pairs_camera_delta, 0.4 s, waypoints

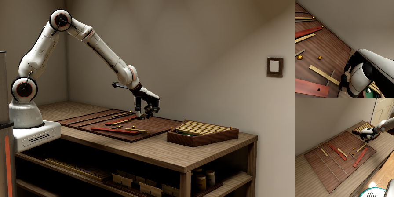R -9 113 2241, 8 98 15, 67 -17 73, 4, tips 25 48 155, 25 86 157, 9 61 105, -14 57 94, -30 56 84. Base. Camera 1414, 0 -98 -18

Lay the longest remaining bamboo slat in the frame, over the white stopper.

position x=-47 y=+29 z=+28 rotation rx=-1.7 ry=-0.4 rz=+1.0 grip=+1 thumb thumb_x=+0 thumb_y=+0 thumb_z=+0 index index_x=+0 index_y=-1 index_z=+0 middle middle_x=+0 middle_y=+0 middle_z=+0 ring ring_x=+0 ring_y=+0 ring_z=+0 little little_x=+0 little_y=+0 little_z=+0
